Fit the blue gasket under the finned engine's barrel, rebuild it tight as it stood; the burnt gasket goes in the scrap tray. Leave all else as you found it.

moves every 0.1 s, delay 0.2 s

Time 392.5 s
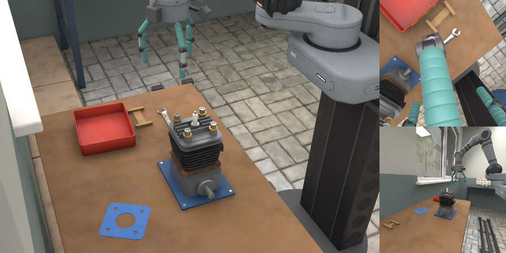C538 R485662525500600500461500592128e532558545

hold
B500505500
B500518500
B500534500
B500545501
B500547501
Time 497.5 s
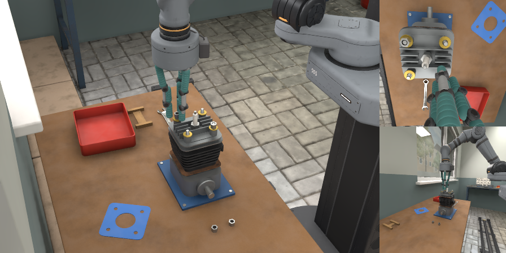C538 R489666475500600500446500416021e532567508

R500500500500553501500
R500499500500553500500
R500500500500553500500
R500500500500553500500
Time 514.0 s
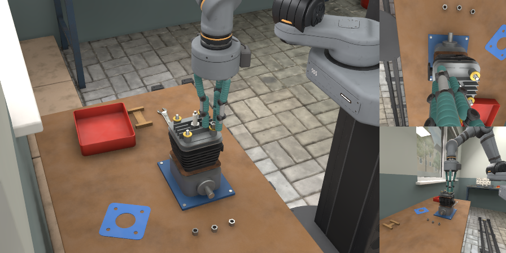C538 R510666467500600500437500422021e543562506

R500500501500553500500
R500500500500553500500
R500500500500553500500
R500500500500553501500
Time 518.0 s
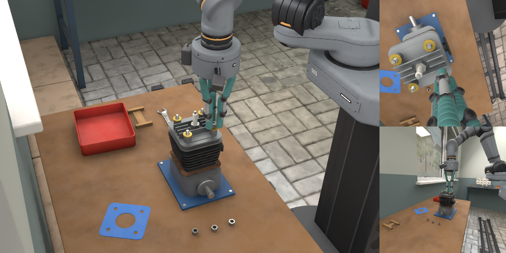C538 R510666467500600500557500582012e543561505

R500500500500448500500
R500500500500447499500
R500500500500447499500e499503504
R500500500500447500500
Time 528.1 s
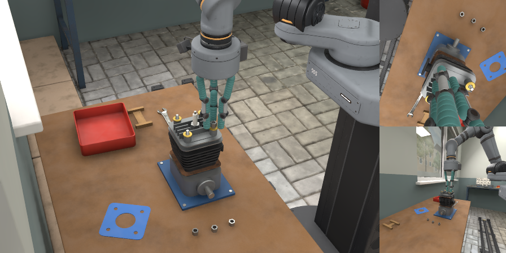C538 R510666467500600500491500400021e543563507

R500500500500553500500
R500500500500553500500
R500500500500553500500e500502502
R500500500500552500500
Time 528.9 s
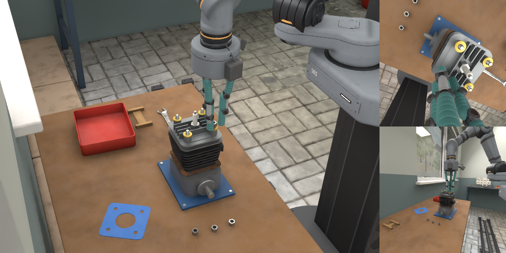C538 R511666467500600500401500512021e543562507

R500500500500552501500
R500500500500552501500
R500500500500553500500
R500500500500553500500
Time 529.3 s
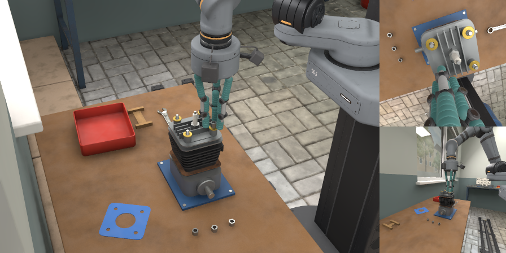C538 R510666467500600500440500580021e543562506

R500500500500553500500
R500500500500553500500e499501501
R500500500500553500500
R500500501500553500500
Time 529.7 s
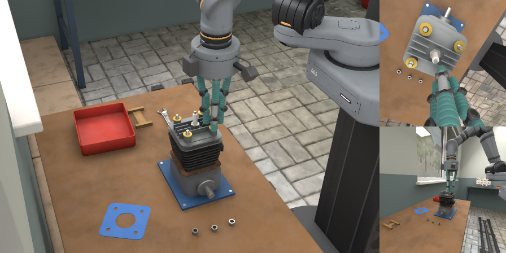C538 R510666467500600500516500599021e543561506

R500500500500552500500
R500500499501552500500
R500500500501553501500
R500500500500553501500
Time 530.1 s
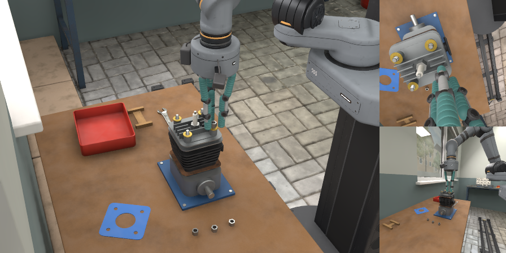C538 R510666467501600500582500557021e543561506

R500500500500553501500
R500500500500553500500
R500500500500541500500
R500500500500519500500e499502502
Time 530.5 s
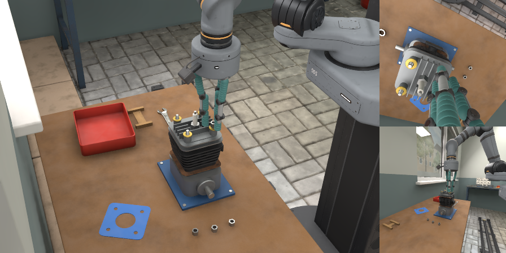C538 R510666467500600500598500480021e544560505

hold
hold
R500500500500500500479
hold
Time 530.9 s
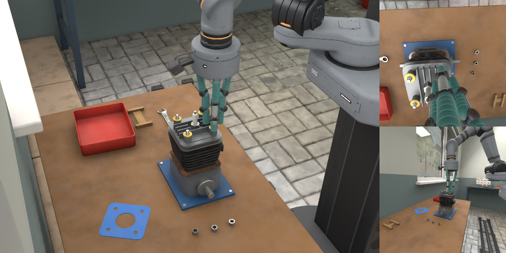C538 R510666467500600500589500454021e543561505

hold
hold
R500500500
hold
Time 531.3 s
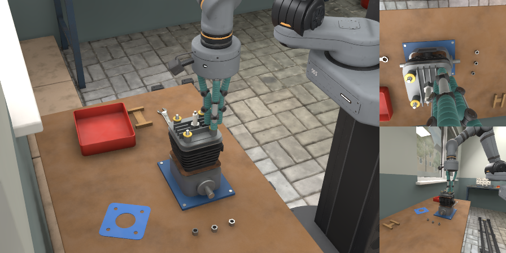C538 R510666467500600500589500454012e543561505

R500500500500488500500
R500500500500466500500
R500500500500452500500
R500500500500448500500
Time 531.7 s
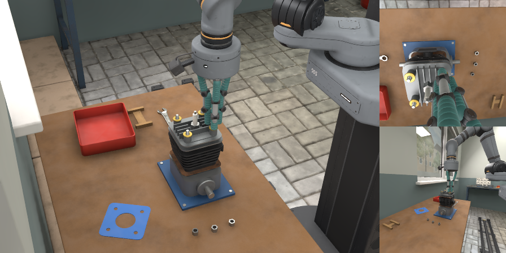C538 R510666467500600500595500467012e543561505

R500500500500447500500
R500500500500447500500
R500500500500447499500
R500500500500447499500
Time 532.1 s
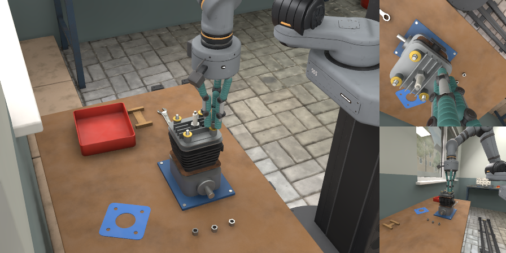C538 R510666467500600500589501545012e543561506

R500500500500447500500
R500500500500447500500
R500500500500448500500
R500500500500448500500
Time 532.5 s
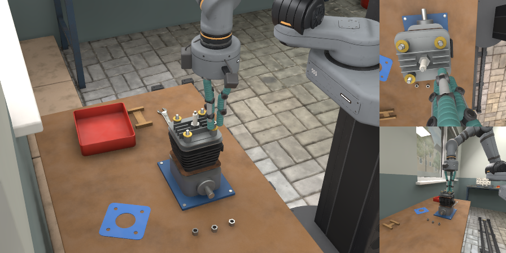C538 R510666467500600500529500596012e543561506

R500500500500447499500
R500500500500447499500
R500500500500447500500
R500500500500447500500
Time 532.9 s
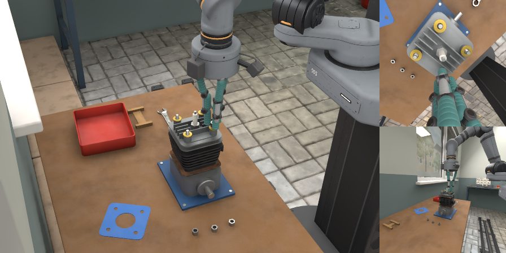C538 R510666467500600500452500588012e543562506

R500500500500447500500
R500500500500447500500
R500500500500447499500
R500500500500448499500
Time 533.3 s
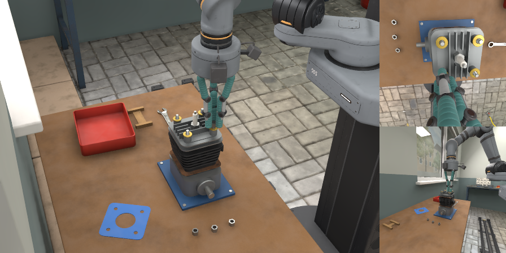C538 R511666467500600500403500526012e543562506

R500500500500448500500
R500500500500447500500
R500500500500447500500e500503503
R500500500500447500500
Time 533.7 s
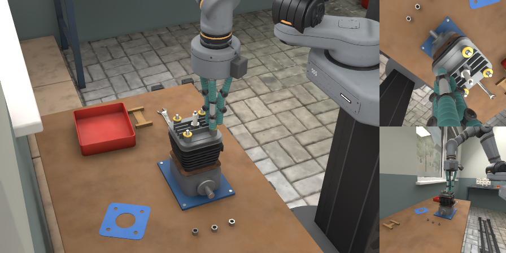C538 R510666467500600500420500440012e543562506

R500500500500447500500
R500500500500447500500
R500500500500459500500
R500500500500481500500
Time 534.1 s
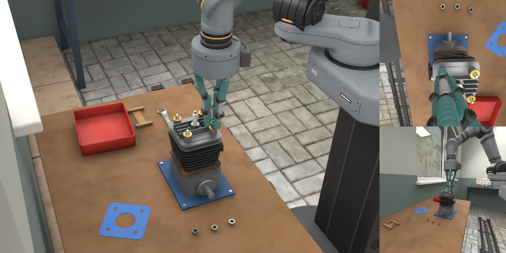C538 R511666467500600500478500402012e543563507

R500500500500495500500
hold
hold
R500500500500501500510
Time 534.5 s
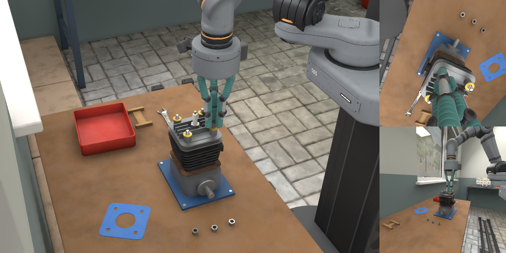C538 R511666467500600500506500400012e543563507

R500500500500500500509
R500500500500500500500
hold
R500500500500512500500
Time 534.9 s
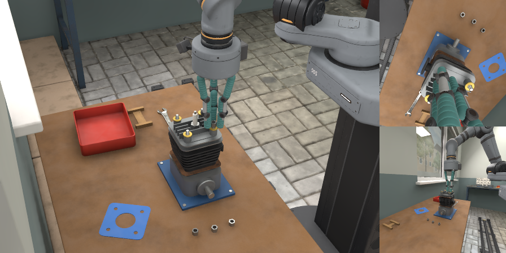C538 R511666467500600500505500400021e543563507

R500500500500533500500
R500500500500548500500
R500500500500553500500
R500500501500553500500
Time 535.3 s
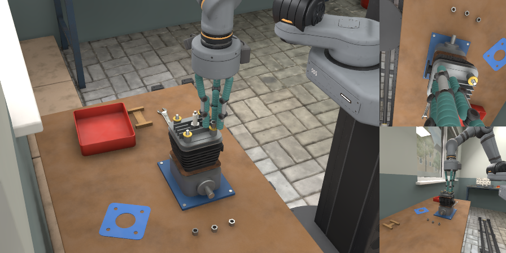C538 R510666467500600500463500407021e543562507

R500500500500553500500
R500500500500553500500
R500500500500553500500
R500500500500553500500e499502501
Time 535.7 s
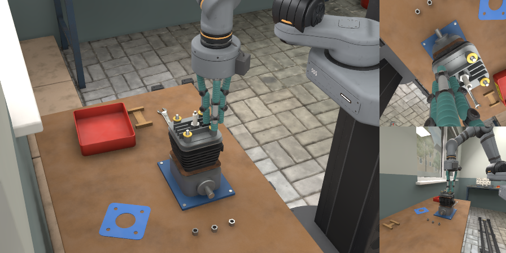C538 R510666467500600500407500463021e543562507

R500500500500553500500
R500500500500552501500
R500500499500552500500
R500500499500553500500
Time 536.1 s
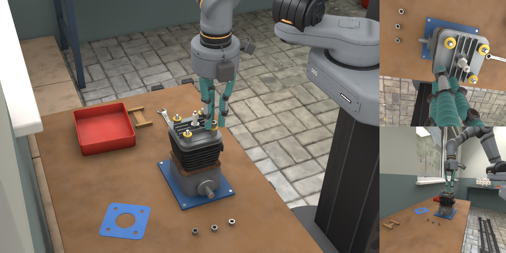C538 R511666467500600500409500541021e543562507

R500500500500553500500
R500500501500553500500
R500500501500553500500
R500500500501553500500
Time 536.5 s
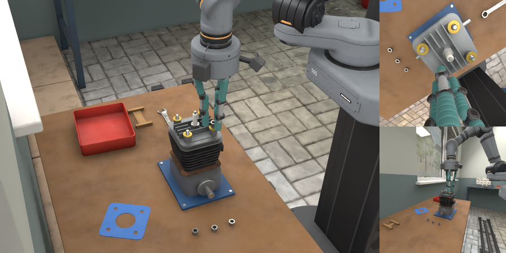C538 R510666467500600500467500594021e543562506

R500500499501553501500
R500500500500552501500e501501502
R500500500500552500500
R500499501500553500500
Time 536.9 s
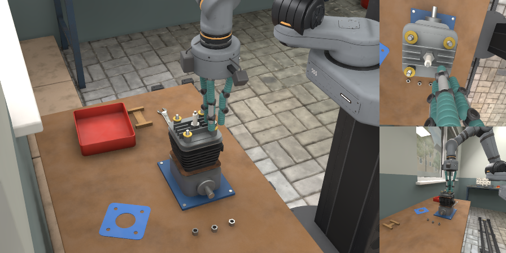C538 R510666467500600500544500590021e543561506

R500500499500553501500
R500500499500553501500
R500500500500553500500
R500500501500553500500
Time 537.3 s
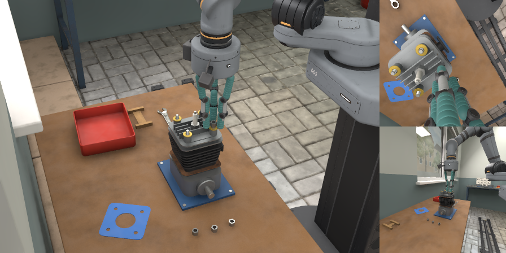C538 R510666467500600500595500530021e543561506

R500500500500552500500
R500500500500540500500
R500500500501520500500
hold
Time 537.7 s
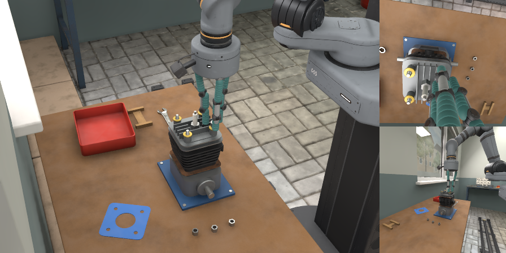C538 R510666467500600499591500458021e544560505

hold
R500500500500499500479
hold
hold
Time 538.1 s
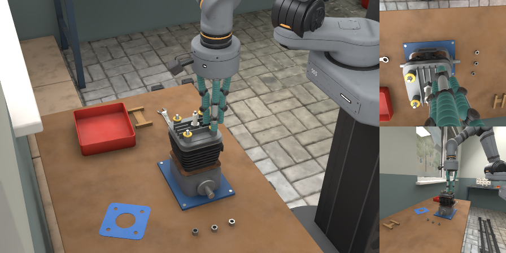C538 R510666467500600500589500454021e543560504

hold
hold
hold
hold
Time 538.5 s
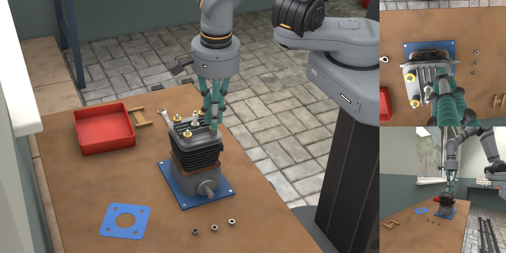C538 R510666467500600500589500455012e543560505

hold
R500500500500489500500
R500500500500468500500
R500500500499454500500
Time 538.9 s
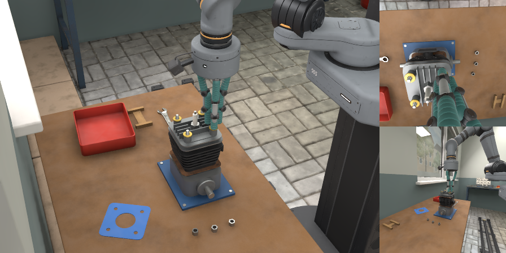C538 R510666467500600500592500461012e543560505

R500500500499450500500
R500500500500450500500
R500500500500450500500
R500500500500449500500e499503505
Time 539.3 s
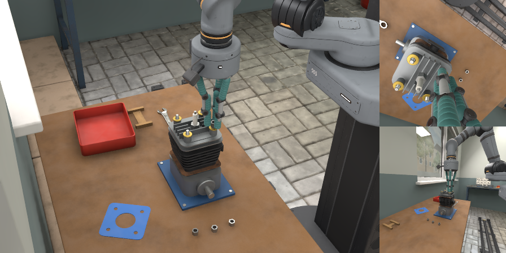C538 R510666467500600500595500532012e543561505

R500500500500449500500
R500500500499450499500
R500500500500450499500
R500500500500450500500
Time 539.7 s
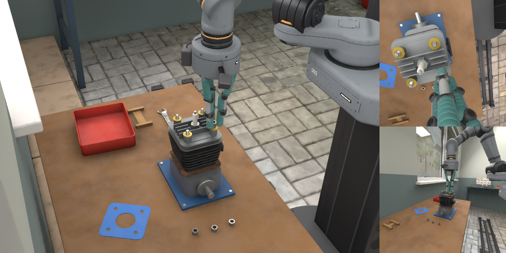C538 R510665467500600500546500589012e543562506

R500500500500449500500
R500500500500449499500
R500500500500450499500
R500500500500450500500
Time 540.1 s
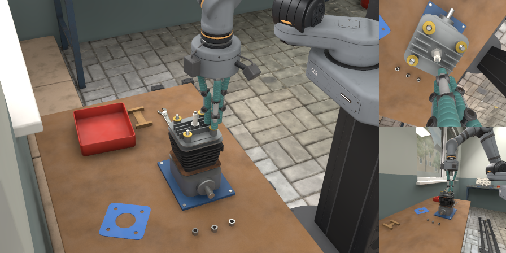C538 R510665467500600500471500596012e543562506

R500500500500449500500
R500500500500449500500
R500500500500450500500
R500500500500450499500
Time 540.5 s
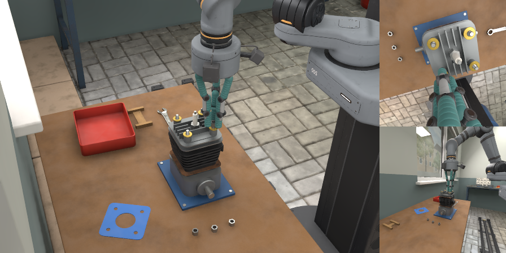C538 R510665467500600500412500548012e543562507

R500500500500449499500
R500500500500449500500
R500500500500450500500
R500500500500450500500
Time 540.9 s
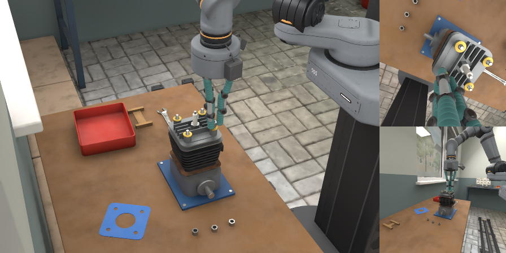C538 R510665467500600500404500473012e543562507

R500500500500449500500
R500500500500449500500
R500500500500450500500
R500499500500461500500
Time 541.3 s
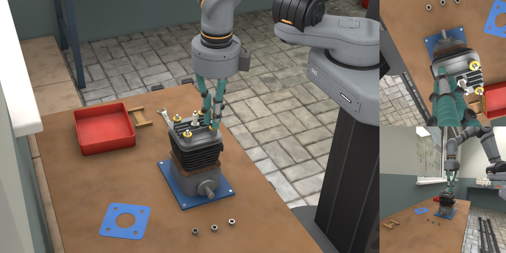C538 R511665467500600500449500414012e543562507

R500497500500481500500
R500496500
hold
hold
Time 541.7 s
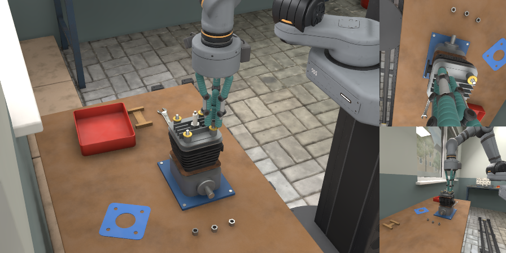C538 R511664467500600500483500401012e543562507

hold
R500491500
R501482499500502500500
R506483491500513500500
R513489481500527500500e505501493
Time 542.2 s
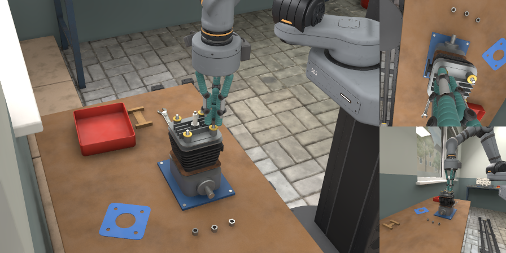C538 R511661467499600500482500402012e545561508

R519502473501537499500
R521515471500544500500
R518526474500547500500
R515533480499547500500
